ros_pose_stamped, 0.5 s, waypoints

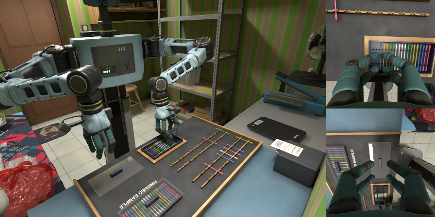R 490 -191 145, 0 0 -100, -98 -21 0, 26, tips 19 -21 131, 19 21 131, -19 21 131, -19 -21 131. L 418 103 50, 27 6 -96, 24 -97 0, 8, tips 19 12 131, 19 -12 131, -19 -12 131, -19 12 131. Base. Camera 986 -249 492, -78 45 -43, 51 86 -4
right_pose: {position: {x: 0.4898, y: -0.1914, z: 0.1450}, orientation: {x: 0.777, y: -0.629, z: -0.001, w: 0.001}}
right_gripper: {position: 0.0258}
right_thumb: {thumb_x: 0.0186, thumb_y: -0.0211, thumb_z: 0.1309}
right_index: {index_x: 0.0186, index_y: 0.0209, index_z: 0.1312}
right_middle: {middle_x: -0.0186, middle_y: 0.0211, middle_z: 0.1312}
right_ring: {ring_x: -0.0186, ring_y: -0.0209, ring_z: 0.1312}
left_pose: {position: {x: 0.4176, y: 0.1033, z: 0.0501}, orientation: {x: -0.983, y: -0.119, z: -0.140, w: 0.014}}
left_gripper: {position: 0.0079}
left_thumb: {thumb_x: 0.0186, thumb_y: 0.0122, thumb_z: 0.1312}
left_index: {index_x: 0.0186, index_y: -0.0120, index_z: 0.1311}
left_middle: {middle_x: -0.0186, middle_y: -0.0123, middle_z: 0.1312}
left_ring: {ring_x: -0.0186, ring_y: 0.0122, ring_z: 0.1312}
base: {forward: 0.0000, left: 0.0000, turn_left: 0.000}

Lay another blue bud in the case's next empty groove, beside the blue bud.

right_pose: {position: {x: 0.4898, y: -0.1914, z: 0.1451}, orientation: {x: 0.777, y: -0.629, z: -0.001, w: 0.001}}
right_gripper: {position: 0.0263}
right_thumb: {thumb_x: 0.0186, thumb_y: -0.0214, thumb_z: 0.1310}
right_index: {index_x: 0.0186, index_y: 0.0211, index_z: 0.1312}
right_middle: {middle_x: -0.0186, middle_y: 0.0213, middle_z: 0.1312}
right_ring: {ring_x: -0.0186, ring_y: -0.0211, ring_z: 0.1312}
left_pose: {position: {x: 0.5679, y: 0.1794, z: 0.0746}, orientation: {x: -0.969, y: -0.106, z: -0.224, w: 0.022}}
left_gripper: {position: 0.0083}
left_thumb: {thumb_x: 0.0186, thumb_y: 0.0123, thumb_z: 0.1306}
left_index: {index_x: 0.0186, index_y: -0.0121, index_z: 0.1305}
left_middle: {middle_x: -0.0186, middle_y: -0.0125, middle_z: 0.1310}
left_ring: {ring_x: -0.0186, ring_y: 0.0124, ring_z: 0.1310}
base: {forward: 0.0000, left: 0.0001, turn_left: 0.000}
